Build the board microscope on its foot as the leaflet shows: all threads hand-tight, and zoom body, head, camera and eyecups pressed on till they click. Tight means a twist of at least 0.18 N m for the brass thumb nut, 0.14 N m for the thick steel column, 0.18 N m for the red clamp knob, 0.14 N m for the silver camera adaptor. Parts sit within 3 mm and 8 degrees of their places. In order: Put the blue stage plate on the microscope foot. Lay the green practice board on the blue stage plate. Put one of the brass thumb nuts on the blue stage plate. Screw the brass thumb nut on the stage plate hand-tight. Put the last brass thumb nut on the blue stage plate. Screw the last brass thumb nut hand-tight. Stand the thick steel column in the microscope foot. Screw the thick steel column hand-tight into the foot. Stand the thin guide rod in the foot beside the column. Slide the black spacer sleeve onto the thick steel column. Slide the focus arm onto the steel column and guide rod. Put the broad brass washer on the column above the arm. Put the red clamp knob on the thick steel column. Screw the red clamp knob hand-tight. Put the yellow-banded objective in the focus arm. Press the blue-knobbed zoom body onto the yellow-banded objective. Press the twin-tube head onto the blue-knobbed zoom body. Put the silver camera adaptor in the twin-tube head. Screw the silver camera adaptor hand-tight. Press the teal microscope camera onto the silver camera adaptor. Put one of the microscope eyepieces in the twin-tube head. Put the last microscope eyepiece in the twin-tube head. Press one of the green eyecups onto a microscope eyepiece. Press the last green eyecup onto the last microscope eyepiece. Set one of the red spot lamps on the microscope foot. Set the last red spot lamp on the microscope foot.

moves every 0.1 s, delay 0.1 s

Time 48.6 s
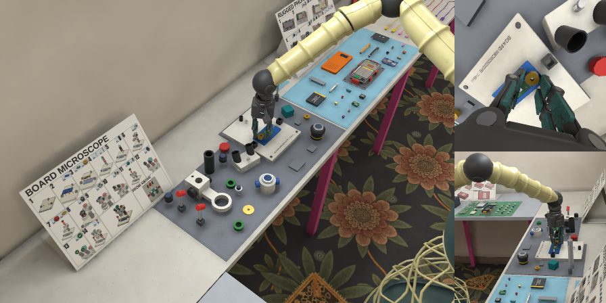C547 R530787547500600501400500498030e631670573

R495499497499449500500e501512505
R495499497500449501500e500511504
R496500496500448501500e500511504
R497499495500457500500e500508503
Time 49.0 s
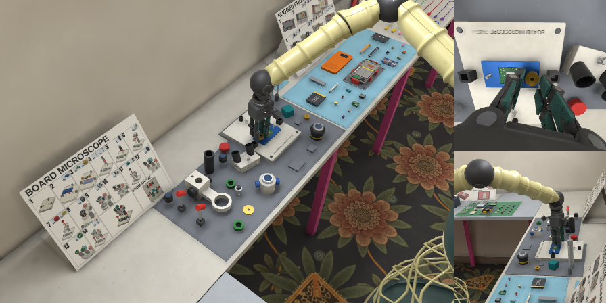C547 R528787546500600501430500429030e631675575

R499500497500477500500
R500500499500503500488e497489494
R502499502500531500500e495479489
R503498503500548500500
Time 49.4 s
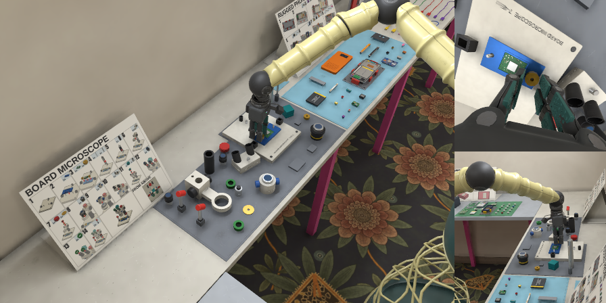C547 R528787545500600500445500417024e630672573

R505498503500554500500
R505498502501553500500e492471482
R506498501501553500492e491469479
R506498500501554500500e493476483
